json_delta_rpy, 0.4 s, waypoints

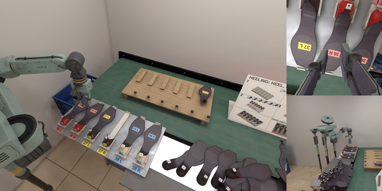R 518 113 170, -5 -2 -100, -52 85 1, 24. Base. Camera 304 -474 783, 54 46 -70, 68 -74 3

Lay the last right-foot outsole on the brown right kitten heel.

{"arm": {"position": {"x": 95.7, "y": -116.9, "z": 0.9}, "rotation": {"roll": -2.9, "pitch": 4.1, "yaw": 19.6}}, "base": {"forward": 0.1, "left": 0.0, "turn_left": 0.0}}
